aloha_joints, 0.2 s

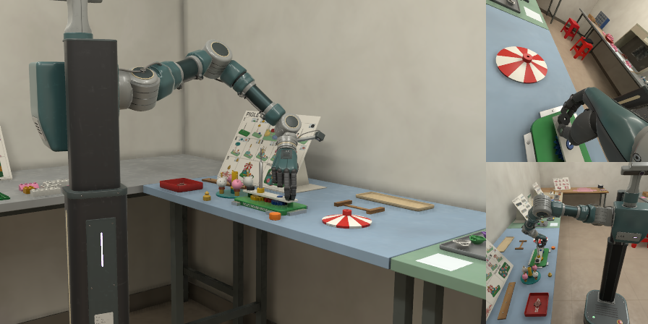R joints 122 55 108 90 18 52 -67, -27 -606 55, 0 -1 -100, -83 55 -1, 19, tips 15 30 124, 24 64 125, 6 65 125, -10 40 63, -21 39 56. Torso joints 655. Base. Camera -1556 307 424, 89 -44 -15, -44 -90 0
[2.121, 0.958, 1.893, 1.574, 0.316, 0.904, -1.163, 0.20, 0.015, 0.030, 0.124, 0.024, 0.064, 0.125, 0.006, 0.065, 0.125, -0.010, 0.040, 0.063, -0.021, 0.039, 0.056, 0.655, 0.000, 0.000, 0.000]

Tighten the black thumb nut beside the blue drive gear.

[2.111, 1.050, 1.862, 1.429, 0.431, 1.166, -0.944, 0.05, 0.016, 0.046, 0.119, 0.023, 0.056, 0.122, 0.006, 0.058, 0.122, -0.010, 0.040, 0.060, -0.020, 0.040, 0.054, 0.655, 0.000, 0.000, 0.000]
